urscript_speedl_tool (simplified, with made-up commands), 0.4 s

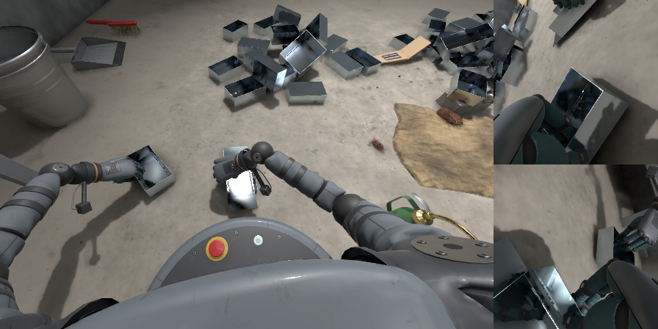R -76 594 290, -13 93 35, -94 0 -35, 0, tips 17 42 124, 21 54 126, 4 51 125, -12 48 121, -28 48 110. L -405 600 284, -12 97 23, -88 0 -48, 0, tips 16 -41 124, 19 -54 126, 4 -52 124, -12 -49 121, -27 -50 110. Head -10 60. Camera 643, 0 87 50, 100 0 0

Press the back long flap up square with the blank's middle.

right: speedl(in_tool([0.004, -0.126, -0.026, -0.02, 0.01, -0.06]), a=5)
right: rq_move(255)
right: set_thumb([0.000, 0.000, 0.000])
right: set_index([0.000, 0.000, 0.000])
right: set_middle([0.000, 0.000, 0.000])
right: set_ring([0.000, 0.000, 0.000])
right: set_little([0.000, 0.000, 0.000])
left: speedl(in_tool([0.025, -0.085, -0.039, 0.05, 0.00, 0.20]), a=5)
left: rq_move(254)
left: set_thumb([0.000, 0.000, 0.000])
left: set_index([0.000, 0.000, 0.000])
left: set_middle([0.000, 0.000, 0.000])
left: set_ring([-0.001, -0.002, 0.002])
left: set_little([0.000, 0.000, 0.000])
set_head([0.00, 0.00])
